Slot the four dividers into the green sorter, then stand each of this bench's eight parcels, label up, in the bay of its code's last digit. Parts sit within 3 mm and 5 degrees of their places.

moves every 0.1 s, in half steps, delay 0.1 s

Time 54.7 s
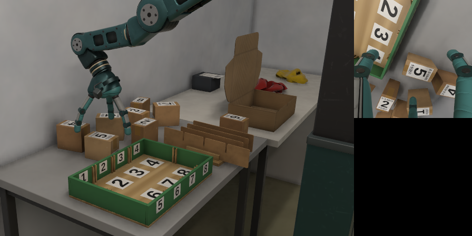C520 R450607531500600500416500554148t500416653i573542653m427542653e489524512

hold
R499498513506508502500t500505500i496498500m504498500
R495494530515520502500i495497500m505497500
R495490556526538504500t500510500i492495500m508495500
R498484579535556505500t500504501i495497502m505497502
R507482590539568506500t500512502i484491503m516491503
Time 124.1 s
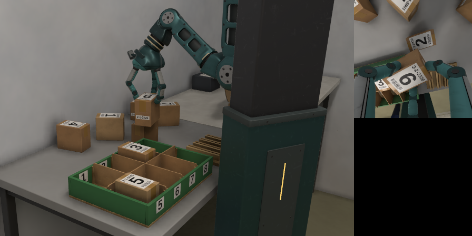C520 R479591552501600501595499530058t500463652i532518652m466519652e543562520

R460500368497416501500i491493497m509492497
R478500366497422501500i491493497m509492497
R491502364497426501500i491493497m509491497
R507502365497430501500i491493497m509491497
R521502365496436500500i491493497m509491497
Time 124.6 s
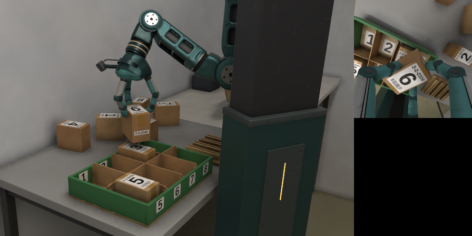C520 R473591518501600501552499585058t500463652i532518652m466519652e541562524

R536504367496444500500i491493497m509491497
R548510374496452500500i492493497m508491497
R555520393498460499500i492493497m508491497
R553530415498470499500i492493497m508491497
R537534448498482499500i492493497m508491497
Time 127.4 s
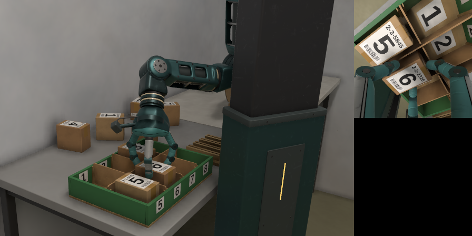C520 R487617482500600500504500600066t500459652i535520652m463521652e547562528

Rm501500500
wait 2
R500480500493500507500
R498460506489498514500
R484448530487490520500
R466450559490482524500t500497500i503502500m497502500
R454464580495474530500
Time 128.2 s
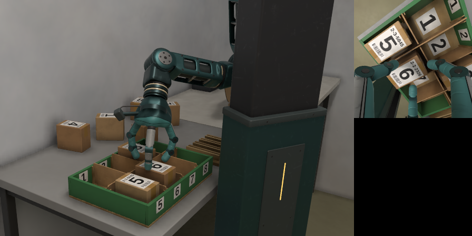C520 R486610484492599493501507600067t500458652i536521652m464521652e552561529

R450482591503468537500
R447494599512462541500
R450500606524458544500
R452502609538454541500
R455502613550450536500
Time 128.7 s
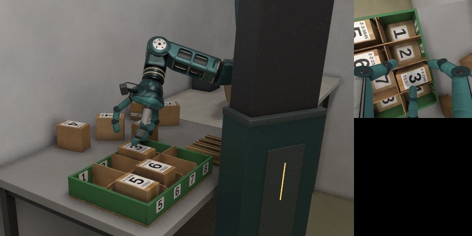C520 R472604508462592490470498595073t500455652i539523652m461523652e553561522

R459502614561450527500
R465504612568452517500
R467502609572454505500
R472502608573456496500
R475500607572456486500
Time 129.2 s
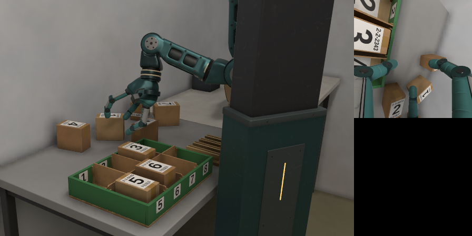C520 R461605537442580513439447559073t500455652i539523652m461523652e546562522

R480500608569456477500
R481498609565456468500
R485498611559454462500
R489498611552450455500
R492498613544448449500
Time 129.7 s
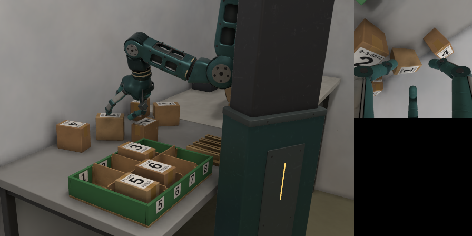C520 R456604566448578535416446494073t500455652i539523652m461523652e534562526

R496498616534446446500
R498498619525442445500
R503498623512438446500
R510496627502438447500
R518496629494438454500
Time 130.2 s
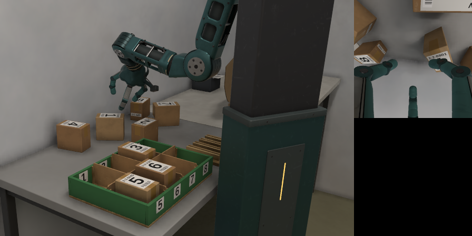C520 R456605596467588534420493441073t500455652i539523652m461523652e519559535

R522496630488440462500
R528500629487446473500
R532502626488454481500
R533508613493464489500
R531512593498472496500
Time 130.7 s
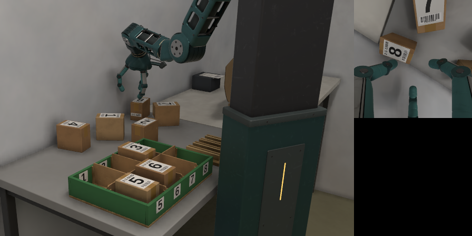C520 R463605628485598512458505409073t500455652i539523652m461523652e509550557

R521518560500482500500
R510520532502490501500
R503514511
R498504503
hold
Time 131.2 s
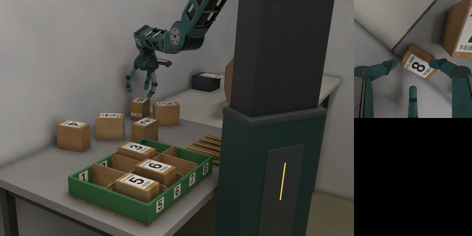C520 R469609643485599508472503404073t500455652i539523652m461523652e509544567

hold
R495494497507480500500t500497500i503502500m497501500
R493490493512460500500t500493500i506503500m494503500
R490492489514446500500
R489496488516442501500
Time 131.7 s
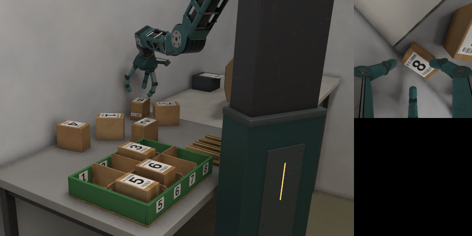C520 R467608642484598510486508401079t500452652i541524652m459524652e511547565

R488504490514450504500
R492506495510466504500
R497506498505482503500
R498502499502494501500
hold
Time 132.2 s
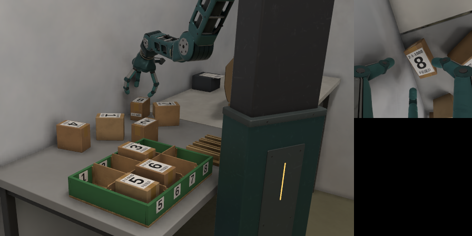C520 R465609640478597513522518404086t500449652i544526652m455526652e516551560

hold
hold
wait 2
R501502498
hold
hold
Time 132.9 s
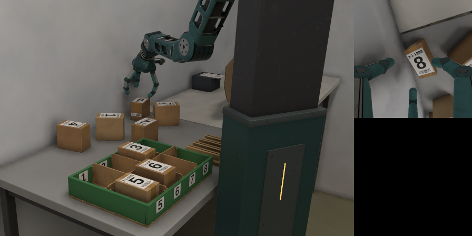C520 R465609640478597513522518404086t500449652i545526652m455526652e516551560

hold
R500520500t500499500
R501542498
R501552498
R500550500500498500500t500503500i497499500m502499500
R500538500t500509500i493496500m507496500
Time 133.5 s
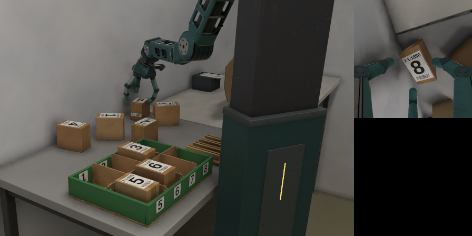C520 R465616640478597513522518404087t500448652i545526652m455526652e516551560

R502524501t500502500i498499500m502499500
Rt500505500i493496500m507496500
Rt500499500i497498500m503498500
R500500500i496498500m504498500
Rt500501500i499499500m501499500
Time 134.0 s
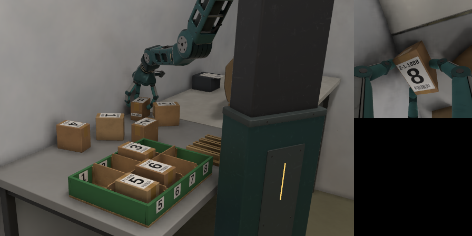C520 R465622640478597513523518404074t500454652i539523652m461523652e515550562

Rt500506499i495497499m505497499
Rt500509499i490494498m510494498
Rt500509499i488493498m512493498
Rm510494498
Rt500508499i486492498m510494498
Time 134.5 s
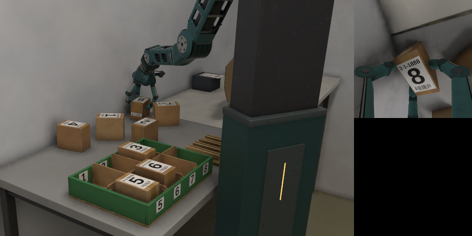C520 R465622640478597513523518404067t500459652i539522652m466520652e515549562

R501498498i486492497
R504496498t500506499
R513496491t500504499
R521496489t500502500i488493498m506497499
R519502488t500501500i489494498m504498499
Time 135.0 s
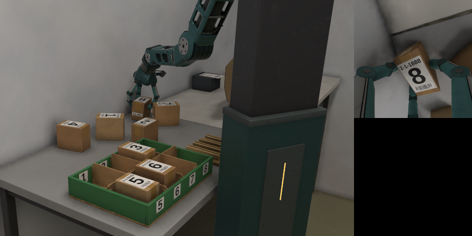C520 R467621639478597513523518404064t500462652i539522653m467519652e516551561

R511504493i490494498
Rt500498500i494496499m500500499
Rt500492501i500500499m494504501
R500502500t500489501i504503500m490506501
Rt500490501i505503500m489506501
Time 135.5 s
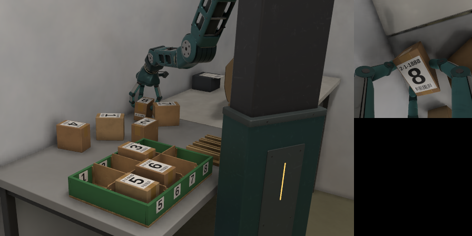C520 R469622638478597513523518404070t500456652i540523652m464521652e518552558

Rt500493500i505503500
Rt500498500i502501500m497502500
hold
hold
hold
R497496501494502491500
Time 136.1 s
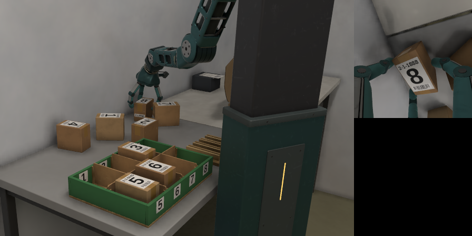C520 R469622638478597513523518404086t500449653i544525652m456526653e518552558

R496492502490502482500
R495490504488502478500
R496492502486500477500t500503500i498499500m502499500
R495490504487500480500t500508500i493496500m507496500
R496492502490500482500t500504500i497498500m503498500
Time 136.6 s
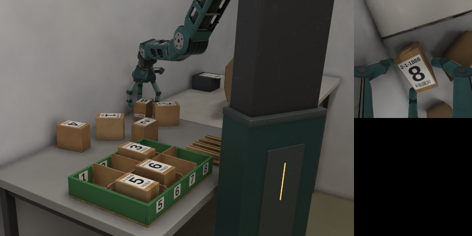C520 R468620638494600504524505403083t500450653i543525652m456525653e512547564

R500496500495502490500t500504499i494496499m506497499
R500498500t500503500i498499500m502499500
Rt500505500i496498500m504497500
Rt500505500i500500501m504498500
Rt500501500i499499500m501499500
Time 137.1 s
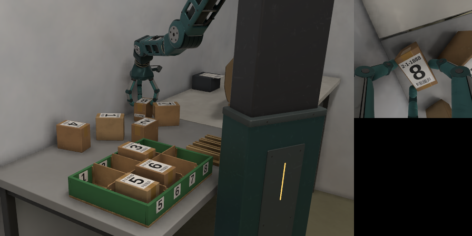C520 R468619638500600500523500403070t500457653i538522652m462522653e508543568

Rt500503499i494496499m504498499
R500496500t500506498i488493497m508495498
R501480498t500509498i487492497m511494497
R499458497m510495498
R497438489500498500500
R494424475498496499500i488493497
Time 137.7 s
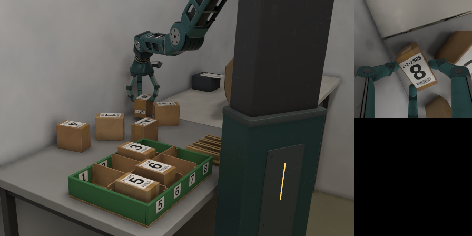C520 R468614638500600500523500403064t500461652i538522652m467519652e509544567

R493424455498492499500
R488434436500490500500
R489452413500486500500
R489466394498484499500
R493482380498482499500
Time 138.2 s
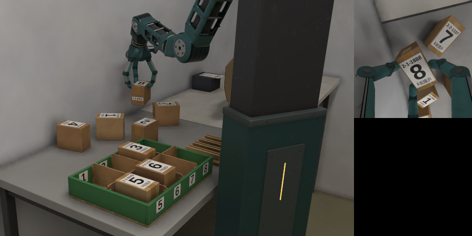C520 R466597622500600501532501405063t500462652i538522652m467519652e513551556

R497494373498480499500
R505500371497478501500
R512500373497478501500
R517500376500476500500
R522500375500476500500
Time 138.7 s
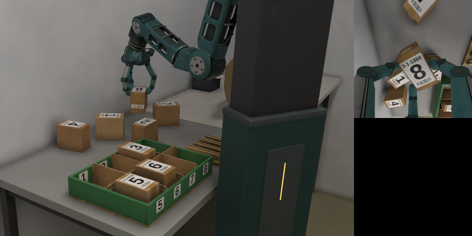C520 R467595589500600500549500413063t500462652i538522652m467519652e523560537

R529502374498474499500
R534502378497472501500
R540502381497470501500
R546500382497470501500
R552500384498466499500
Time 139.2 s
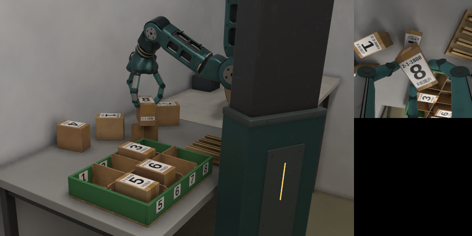C520 R476596557500600501569501428063t500462652i538522652m467519652e544562522

R557502387498462499500
R561502392497458501500
R563502400497456501500
R561502413498456499500
R558504426498456499500
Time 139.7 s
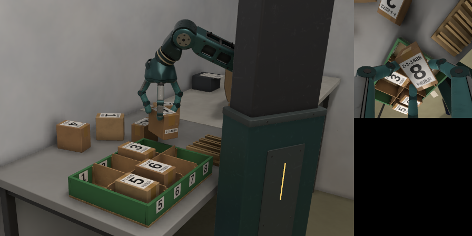C520 R492595529500600501590500457063t500462652i538522652m467519652e570556525

R553506434497458501500
R550510444497458501500
R544512452498462499500
R539514461498468499500
R530518471498482499500
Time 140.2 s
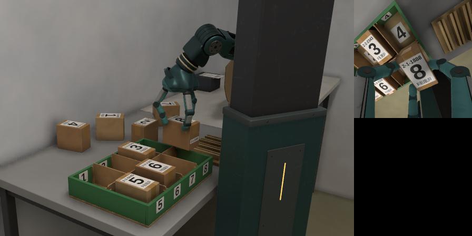C520 R506598514500600500600500492063t500462652i538522652m467519652e577549549

R518520483500492500500
R507512493
R502504497
hold
hold
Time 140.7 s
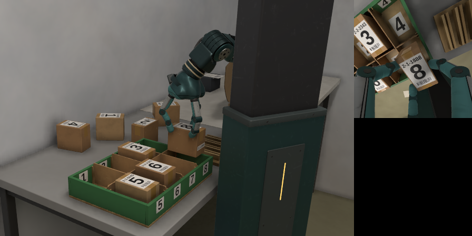C520 R509601511500600500600500498063t500462652i538522652m467519652e571547560

R500518500
R499536497
R499550497
R499554497
R500552500
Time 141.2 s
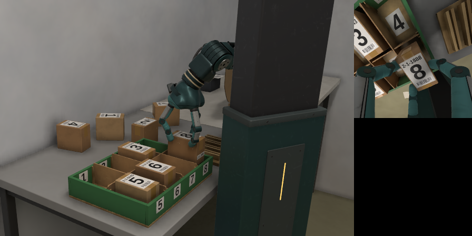C520 R509609511500600500600500498063t500462652i538522652m467519652e570547560

R500544500
R500530500
R500518500t500504499i489494498
R500508500t500501499i492495498m503498499
Rt500496500i498499499m497502500
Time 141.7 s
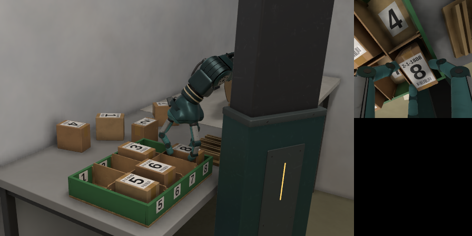C520 R509618511500600500600500498063t500462652i538522652m467519652e570548559

Rt500493501i501501500m493504501
Rt500493501i502501500m493504501
Rt500492501m493504501
Rt500493500
Rt500493500m495503500
